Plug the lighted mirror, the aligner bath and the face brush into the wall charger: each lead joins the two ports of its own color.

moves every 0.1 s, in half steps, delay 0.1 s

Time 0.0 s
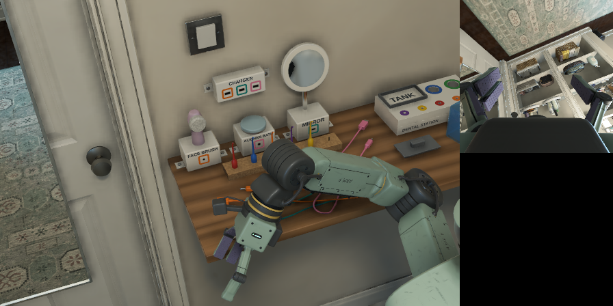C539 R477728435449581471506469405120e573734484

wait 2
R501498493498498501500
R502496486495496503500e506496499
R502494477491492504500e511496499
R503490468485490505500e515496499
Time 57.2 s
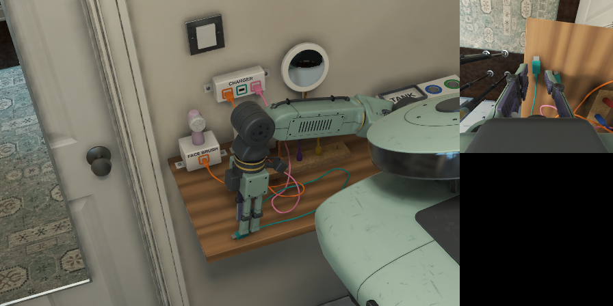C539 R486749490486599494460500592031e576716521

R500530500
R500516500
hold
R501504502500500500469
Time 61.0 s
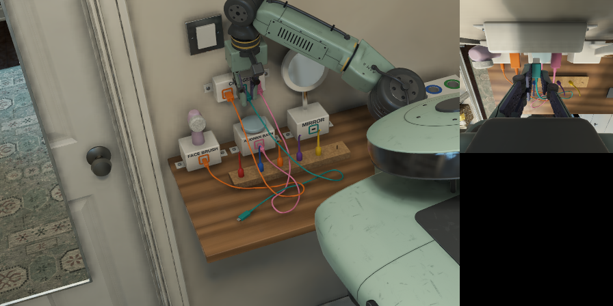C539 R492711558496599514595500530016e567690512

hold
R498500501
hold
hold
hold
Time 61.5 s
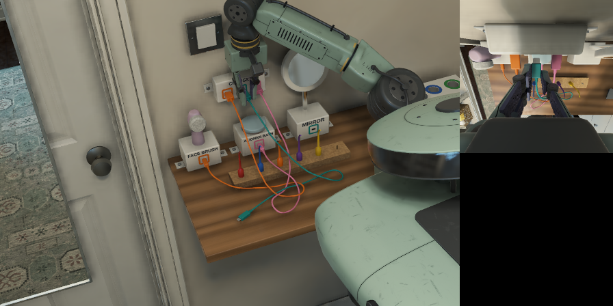C539 R492711558496599514595500530016e567690512

R499500503
R496502506
R495502509
R496500511
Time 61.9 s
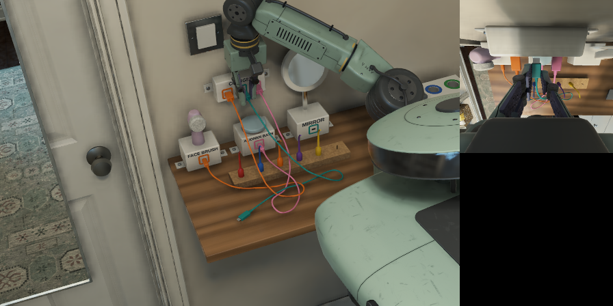C539 R491711559496599514595500531016e566690513

R497500512
R497500512
hold
hold
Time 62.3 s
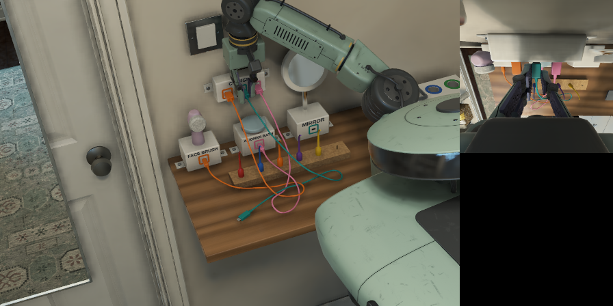C539 R491711560496599513595500531016e564691513

hold
R498502510
R496502511
R496502511
R496502511
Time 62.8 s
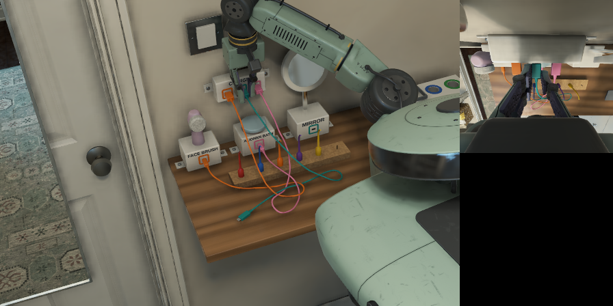C539 R491711560496599513595500531016e563691513

hold
hold
R495502513504500503500
R495504518506500504500
R492504521
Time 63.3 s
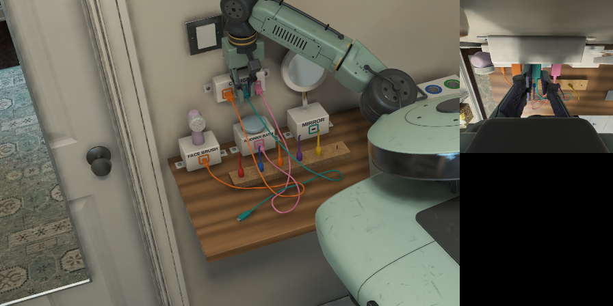C539 R490711561496599512595500531016e563691513

R491504524508502503500
hold
hold
R496502511504500503500
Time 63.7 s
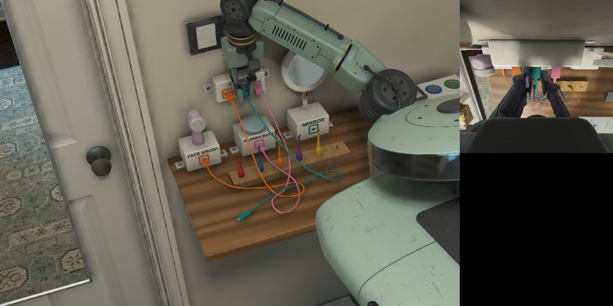C539 R490711562496599514595500531016e562691513

R498502505
R500502500503500501500
R499502498
hold
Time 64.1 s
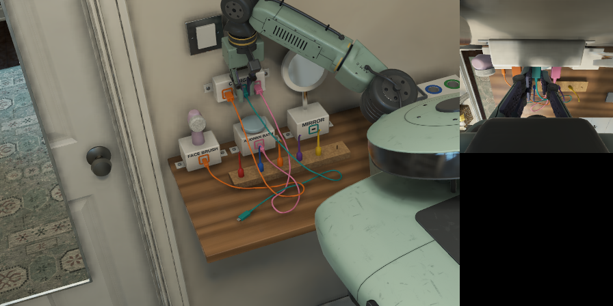C539 R490711562496599515595500531016e563691513

hold
R500502500500500500510
R500502500500500500508
hold
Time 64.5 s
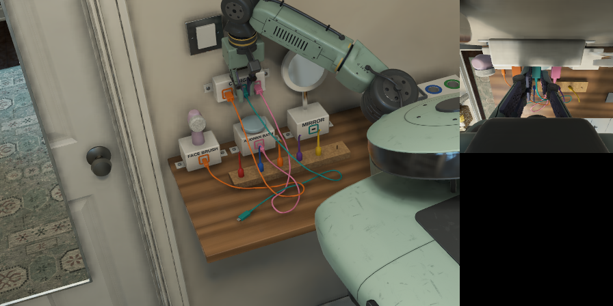C539 R490711562495599515595500531020e564691513

hold
R502490495
R504476485e504482489
R510468469504496503503e521478483
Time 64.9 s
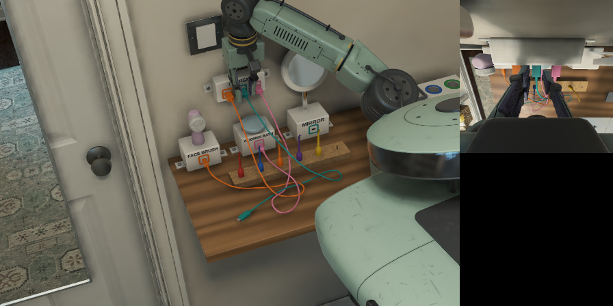C539 R490709560495599515595500531024e564690512

R512470450510488506500
R511486439519472509500
R508506432528454509500
R502524435532440507500
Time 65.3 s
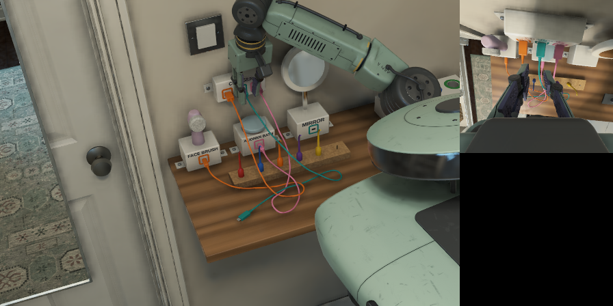C539 R493706548486595527587499549027e578690509

R498532439533434504500e576542497
R492536442532430498500e560546501
R492538442529428491500e540548505
R491542444519428484500e521546512
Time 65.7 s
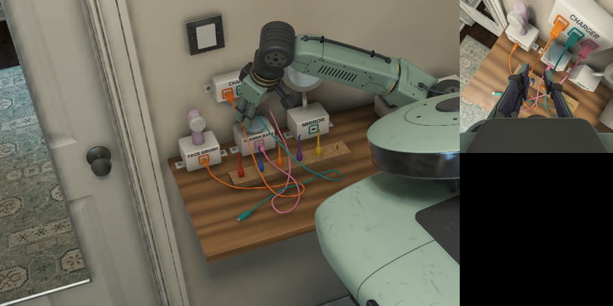C539 R492712537471588538558485580027e590696509

R491542447510428480500e503538516
R491542447503428474500e488534521
R492546446494428469500e474528524
R495548447487430468500
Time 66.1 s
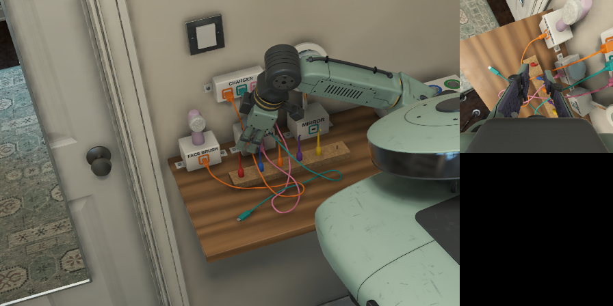C539 R490723524469592525500474597027e590706513

R496548449481430469500e461512521
R496548449479432470500e465500514
R496550449479434474500e463504515
R495552452483444482500e475498507
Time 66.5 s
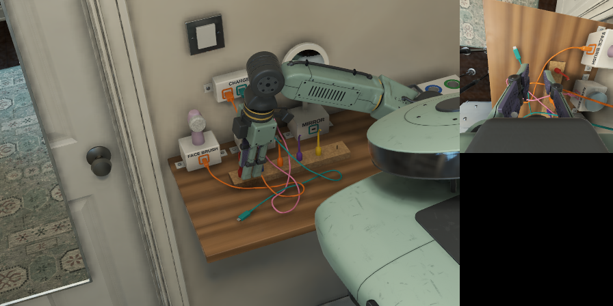C539 R489733513484599499448492585027e582709517

R496550460489460490500e486500504
R498540468495476494500e494508505
R500528480
R500516491500498500500
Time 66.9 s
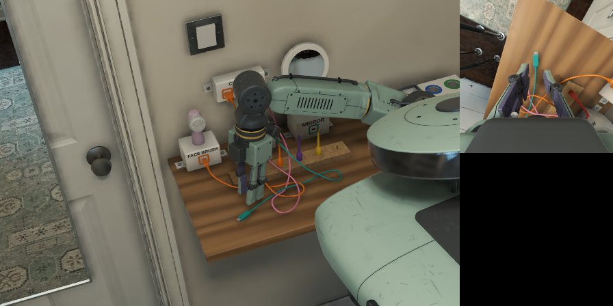C539 R489742506491599491432500573027e580709518

R500508496
hold
hold
hold
hold
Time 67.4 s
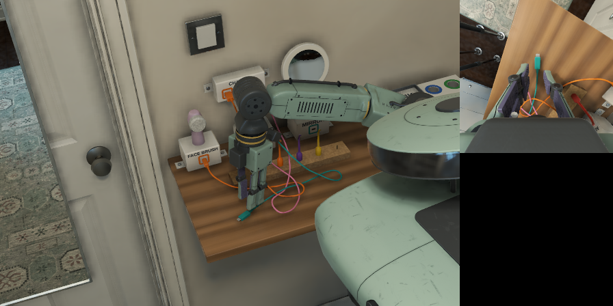C539 R489743505490599491432500573027e580710518

R493514499
R488530497500502500500
R490538498
R497538499
R500528500
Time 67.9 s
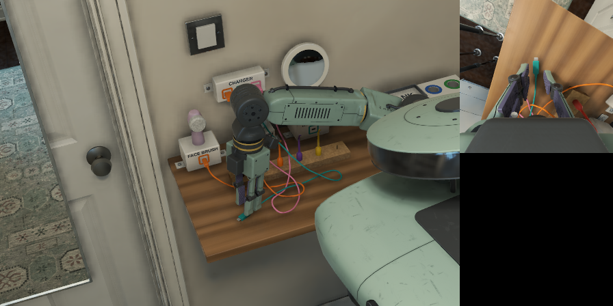C539 R487749505490599491433500574027e580714519

R500516500
Re504496498
hold
hold
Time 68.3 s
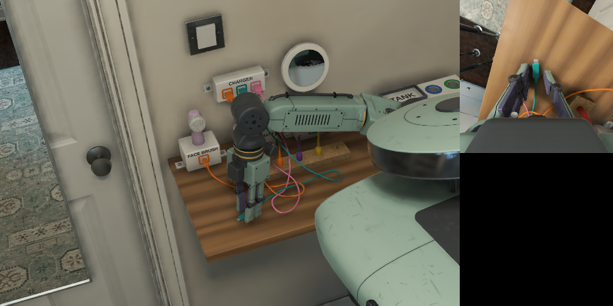C539 R487752505490599491433500574027e580714519

R500500500500500500473
hold
R500500500
hold
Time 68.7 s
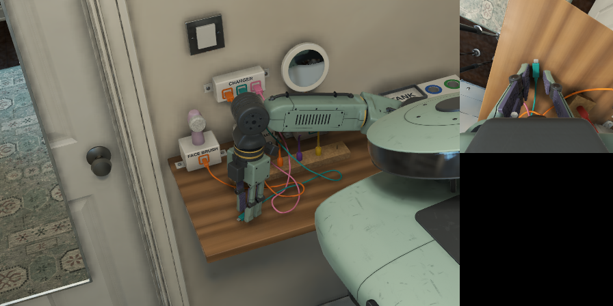C539 R487752505490599491433500574019e580714519

hold
hold
hold
hold
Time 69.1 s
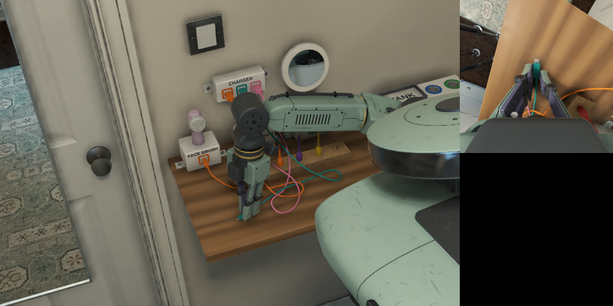C539 R487752505490599491433500574012e580714519

hold
hold
R505484496
R515466491
R541452483504510505500
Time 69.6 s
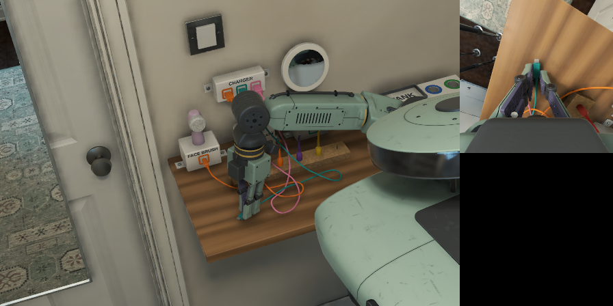C539 R488749504490599492433500574012e581713519

R564450481511522510500e577476462
R584456485518542516500e613478440
R591468490521558521500e627488422
R590480499523564525500e629504413
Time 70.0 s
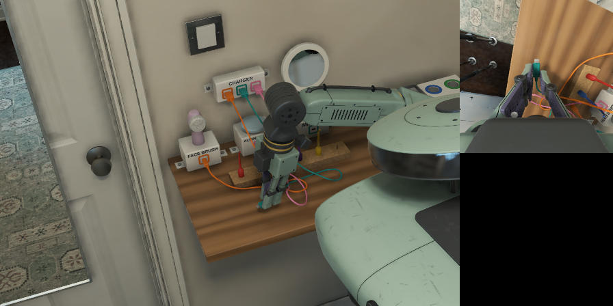C539 R505740501478597509457483589012e603709507

R588486509522566527500e617516405
R585490517519568526500e603518400
R585492526515572526500
R582496534508572523500
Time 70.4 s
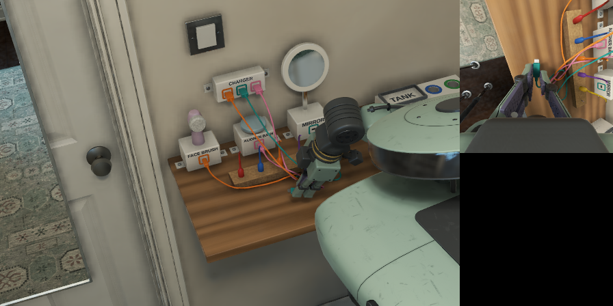C539 R523737504471589535509466594012e626713487

R583498540501574522500
R578498549491574519500e537502429
R571500557484572517500e522486448
R562500566476570514500e504470471
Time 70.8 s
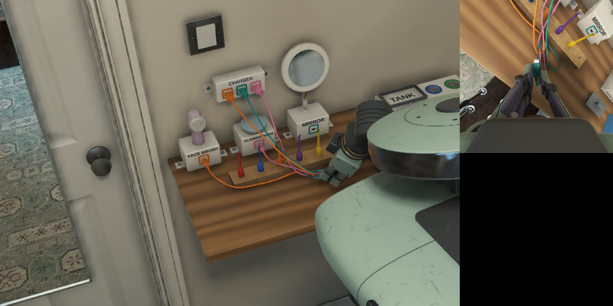C539 R538737513478587545556473579012e634716474

R555502574469570510500
R542504584463566506500
R529504595462562504500
R508504602465546501500
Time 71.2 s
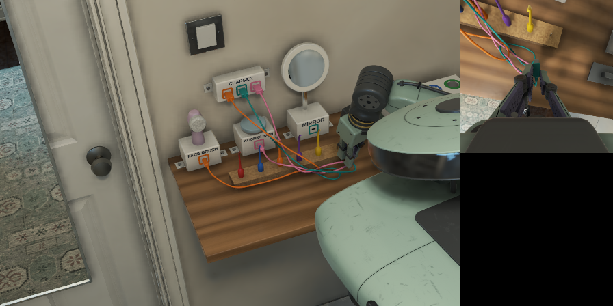C539 R549737532492596527591496541012e630706476

R486504606471526498500e430466586
R463508610481510498500e423478589
R448514606492502497500e423490585
R442528578e438506569
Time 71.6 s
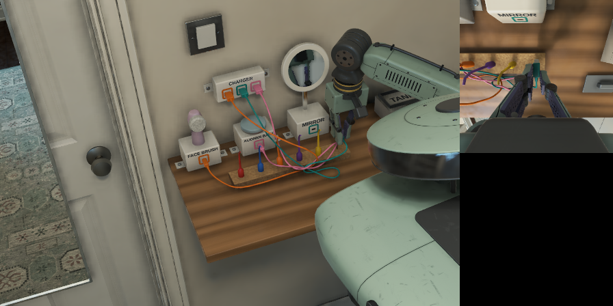C539 R545739552496599511596501529012e619702490

R444534546e458510546
R461530521e477510526
R478522506e490508511
R490512502
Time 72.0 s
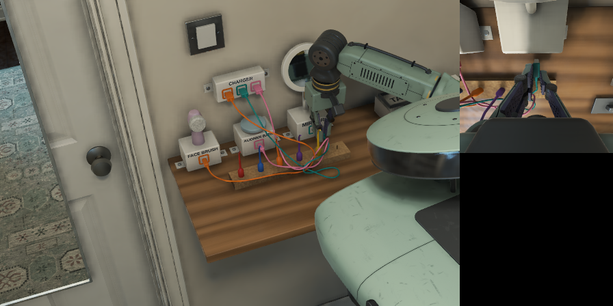C539 R536745561497599512596500529012e609703500

hold
R496500502
hold
hold
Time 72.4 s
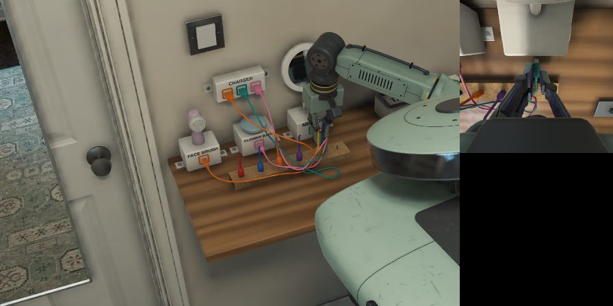C539 R535746561496599512595500530012e608704501

hold
R499502503
R496502506
R495500509
R496500511
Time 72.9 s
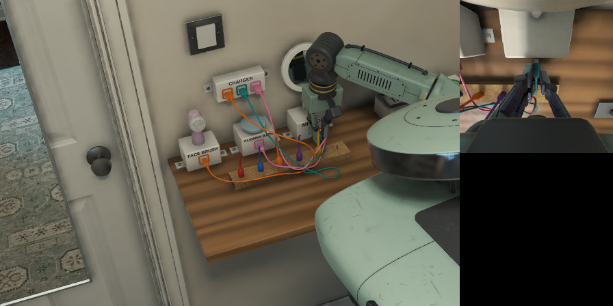C539 R534746562496599512595500530012e607705502

R497500512
R496500511
R495500509
hold
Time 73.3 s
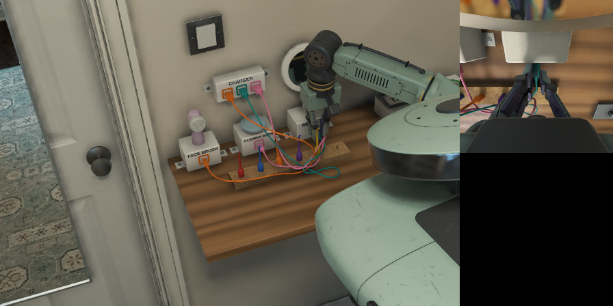C539 R534746563497599511595500530012e606705503

hold
hold
hold
R496502511
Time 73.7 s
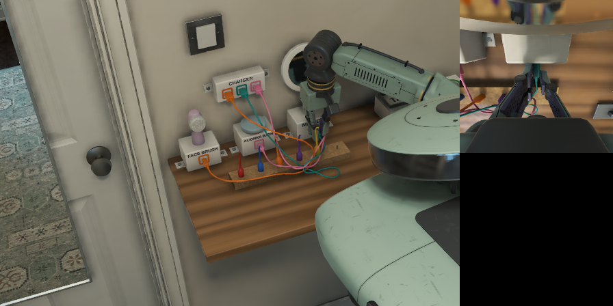C539 R534746563497599511595500530012e606705503

hold
R496502511
R496502511
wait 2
R494502516505500502500
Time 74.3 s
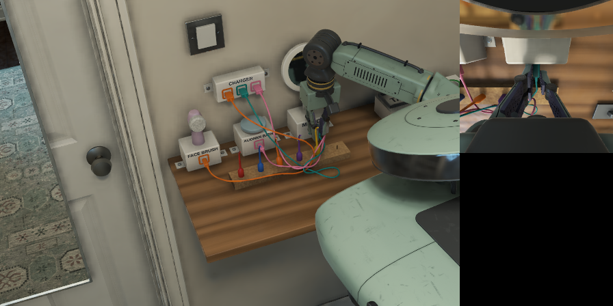C539 R534746564497599511595500530012e605705503

R493504523508500503500
R492504521
hold
R496502511
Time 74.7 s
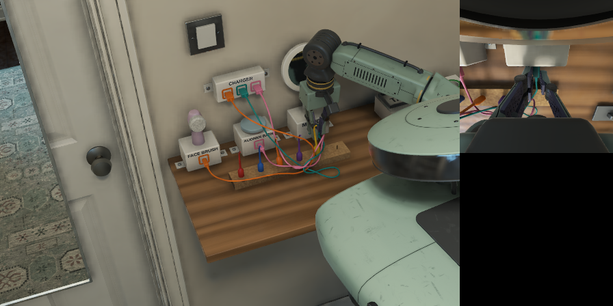C539 R533746565497599512595500530012e605705504

R497502504504500503500
R500500500
R499500498
R499500498500500500500
